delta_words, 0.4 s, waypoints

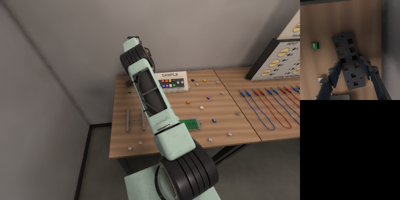R -92 637 727, 0 100 0, -27 0 96, 57. Base. Camera 664, 0 77 64, 100 0 0

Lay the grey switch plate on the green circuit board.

R right 3 up 77 near 4 tipaway 0 close 9 B500500500
